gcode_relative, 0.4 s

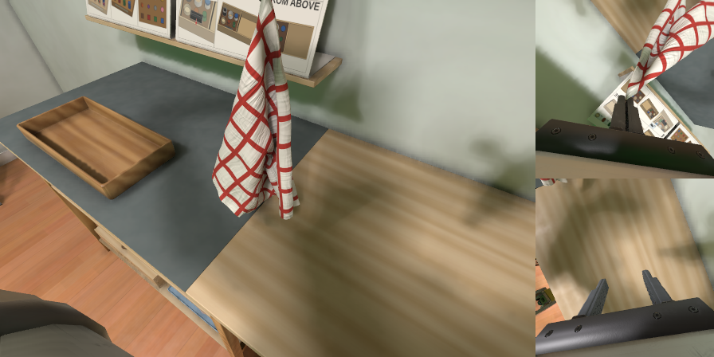R 419 -218 1012, 22 26 -94, 93 -36 12, 60. L 438 181 1212, 79 -11 -61, -20 89 -42, 2. Base. Head 24 46. Camera 114 33 1271, 64 28 -72, 41 -91 0

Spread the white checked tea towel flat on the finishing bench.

T2 G91 G1 X-19.2 Y3.4 Z73.7 A-5.3 B-2.8 C3.5 S2.9
